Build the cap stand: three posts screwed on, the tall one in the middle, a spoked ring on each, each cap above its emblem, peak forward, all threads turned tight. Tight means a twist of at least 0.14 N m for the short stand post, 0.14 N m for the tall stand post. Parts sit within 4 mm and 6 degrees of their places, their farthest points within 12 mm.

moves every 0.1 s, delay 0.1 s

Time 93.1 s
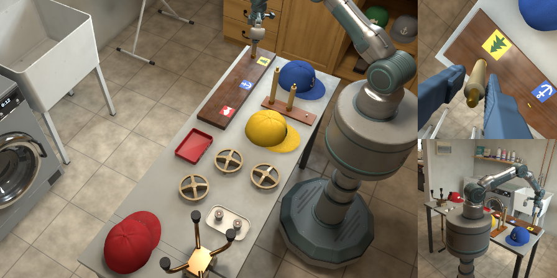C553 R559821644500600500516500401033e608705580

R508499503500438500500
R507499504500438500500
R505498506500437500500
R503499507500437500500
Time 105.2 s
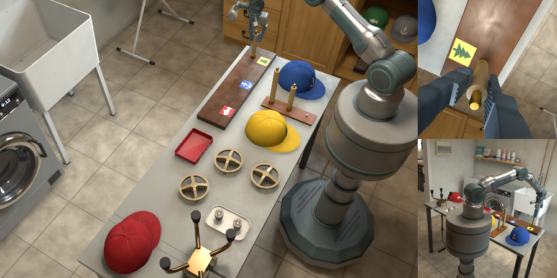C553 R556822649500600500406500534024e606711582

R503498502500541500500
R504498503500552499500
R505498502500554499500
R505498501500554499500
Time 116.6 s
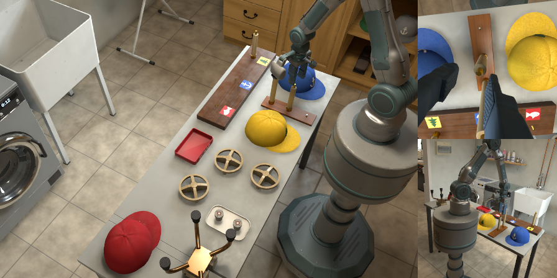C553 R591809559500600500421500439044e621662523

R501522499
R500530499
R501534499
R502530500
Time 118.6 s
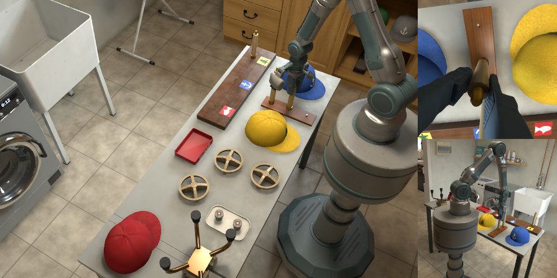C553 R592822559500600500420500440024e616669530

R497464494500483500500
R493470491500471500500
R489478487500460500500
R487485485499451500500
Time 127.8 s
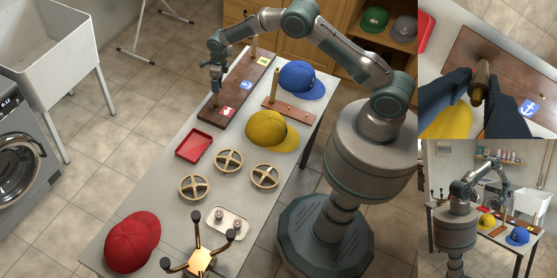C553 R510821564500600500528500596024e578702525

R501498501500500500510
R499498503500496500500
R497498504500476500500
R495499503500453500500
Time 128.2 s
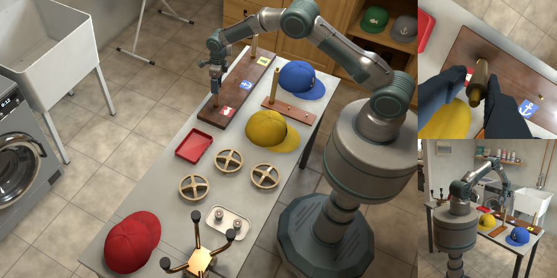C553 R509821565500600500516500599034e577703525

R493499500500440500500
R493499497499438501500
R494499495499438501500
R496498494499437501500
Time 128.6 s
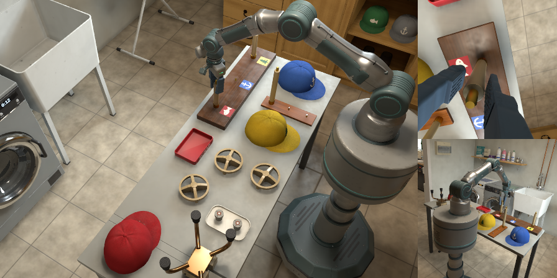C553 R506822565500600500435500576034e576706525

R497498493500437501500
R499498492500438501500
R501498491499438501500
R502498491499438500500
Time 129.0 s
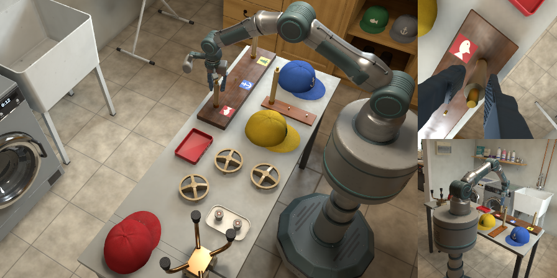C553 R505821561500600500400500496034e575705523

R504499492499438500500
R506499493499438500500
R508498494499438501500
R509498495499437501500
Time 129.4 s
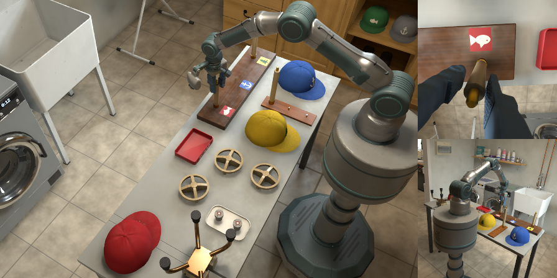C553 R506821558500600500440500420034e576703521

R510498497499437500500
R510499499500438500500
R510499501499438500500
R510498503499438500500
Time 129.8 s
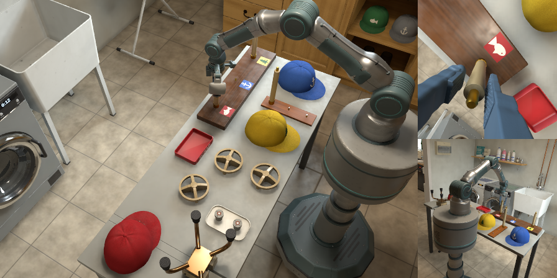C553 R510821558500600500525500403034e577700521

R508498505499438500500
R507498506500438501500
R506499507500438501500
R505499507500437500500
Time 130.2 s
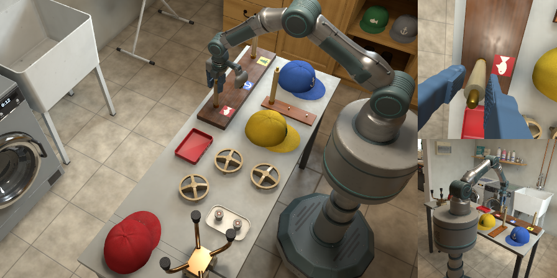C553 R512821560500600500591500459034e579699522

R503499508500437500500
R500499508499438500500
R498498507499438500500
R496499505500442500466
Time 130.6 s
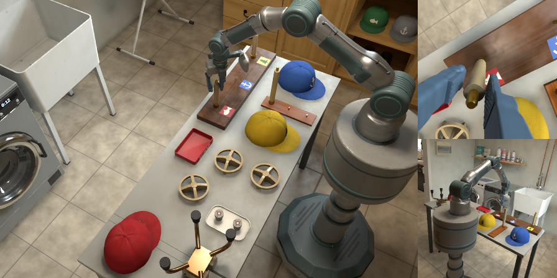C553 R512822563500600500589500545034e578701524

R497498503500462501500
R499499500
R501498500
R502498499501505500500
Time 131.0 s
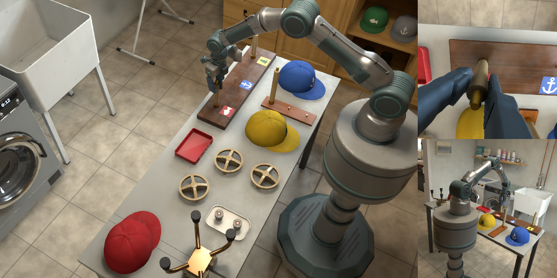C553 R511822564500600500569500572024e578702524

R503498498501525500500
R504498496501547500500
R504498494501560500500
R503498494501562499500
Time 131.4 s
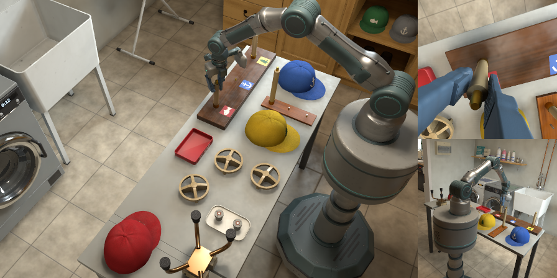C553 R511822562499600501597500524024e578700523

R502498494500562499500
R500498494500563499500
R499498494500563499500
R498498495500562499500
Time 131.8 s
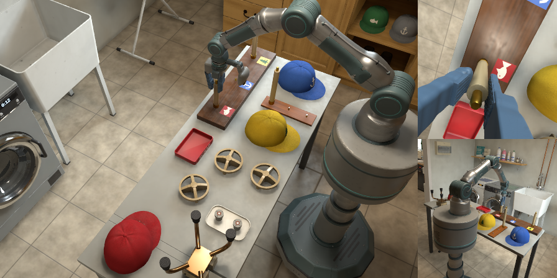C553 R511822560500600501580501440024e578700522

R497498496499562500500
R496498497499563500500
R495498499500563500500
R495498500500562500500
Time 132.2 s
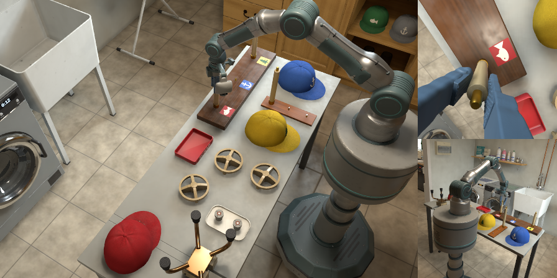C553 R509822558501600500503500400024e577701521

R496498502500562500500
R496498503500563501500
R497498504501563501500
R498498505501562500500
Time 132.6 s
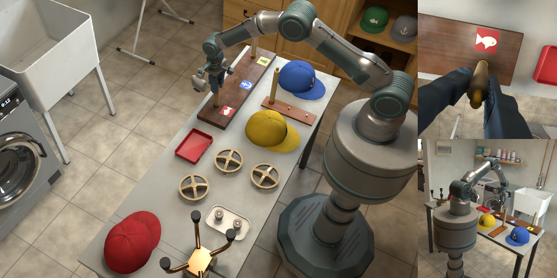C553 R506822559501600499424500435023e576704522

R499498506501562500500
R500498506502562500500
R502498507502562499500
R503498506501562499500
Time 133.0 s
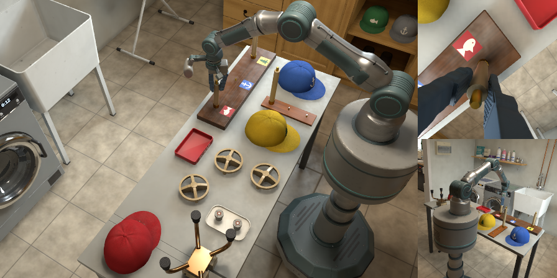C553 R506822562500600499402500518023e576705524

R505498506501563499500
R506498505501563499500
R507498504501562499500
R508498503501562499500
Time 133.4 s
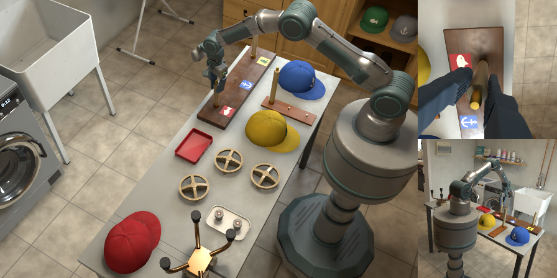C553 R507822564499600500453500588023e577704525

R508498501501562499500
R508498500500559499500
R506498500500538499500
R503498500500515499500
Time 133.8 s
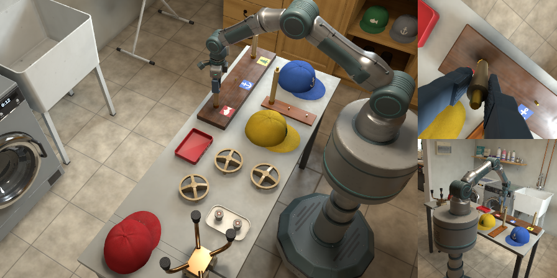C553 R509822564499600500527500596023e578702525

hold
hold
R502498501500500500510
R501498502500496500500
R499498503500475500500
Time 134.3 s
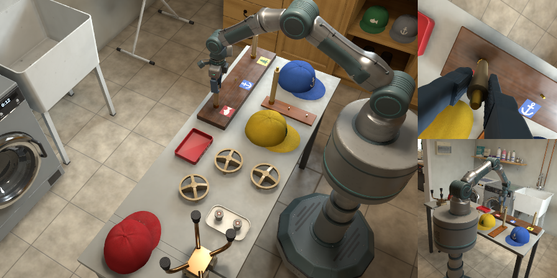C553 R510822564499600500529500596024e578703525

R496499502500452500500
R493499499500440500500
R493499497499438500500
R495498495499437500500
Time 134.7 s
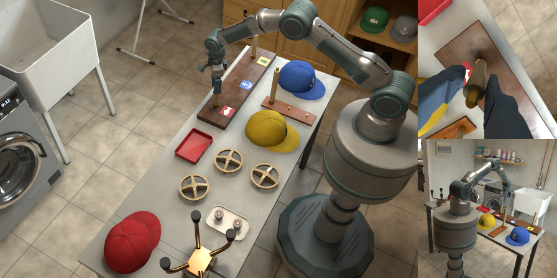C553 R507822565500600500464500593034e576705525

R496498494499437501500
R497498493499437501500
R498498492499438501500
R500499491499438501500
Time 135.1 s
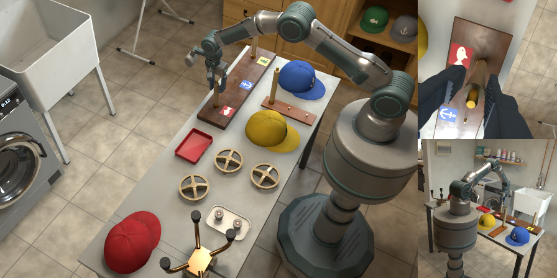C553 R505822563500600500404500529034e575706523

R502498491499438501500
R505498492499438501500
R507499493500437501500
R508499495500437500500
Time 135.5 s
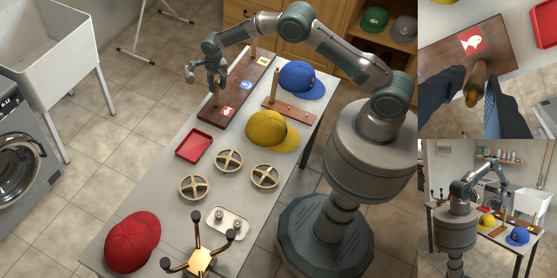C553 R505822559500600500417500444034e576703522

R509498495499438500500
R509498497499438500500
R510499499499438500500
R510499501499438500500
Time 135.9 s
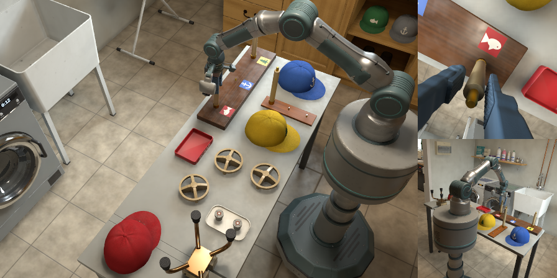C553 R508822557500600500492500400034e577701521

R509498503499438500500
R508498505500437501500
R508498506500437501500
R507499507500437500500
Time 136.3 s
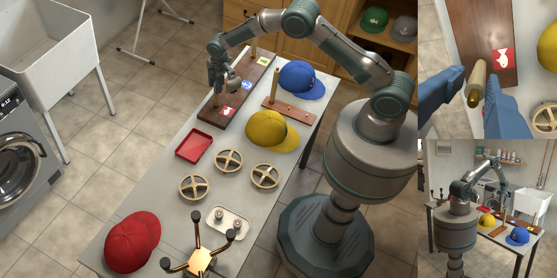C553 R511822559500600500573500431034e578699522

R504499507500438500500
R502499508499438500500
R500498508499438500500
R498498507500437500500
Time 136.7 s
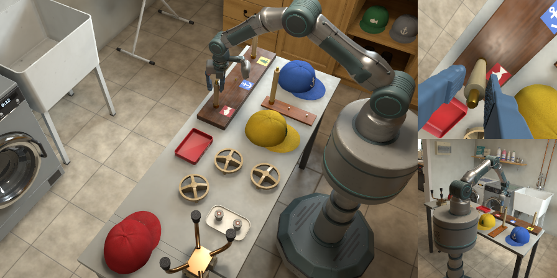C553 R512822562500600500599500514034e579700524

R497499505500441501466
R497498502500462501500
R499499500
hold
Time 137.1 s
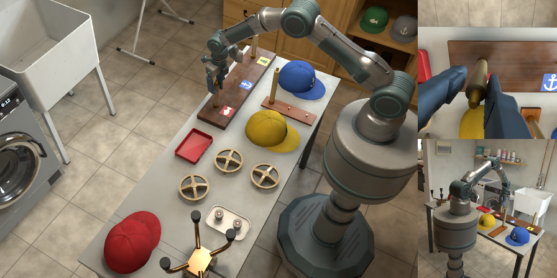C553 R511822564500600500569500573024e578702524

R501498499500505500500
R503498498501525500500
R504498496501548500500
R504498494501560500500
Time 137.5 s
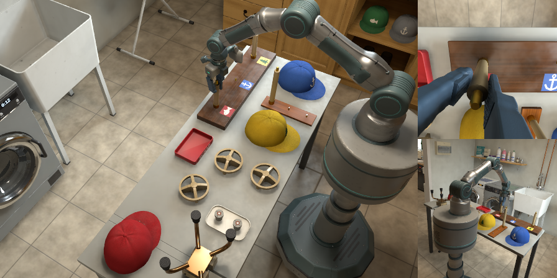C553 R511822563500600500583500555023e578701524

R503498494500562499500
R501498494500562499500
R500498494500563499500
R499498494500563499500
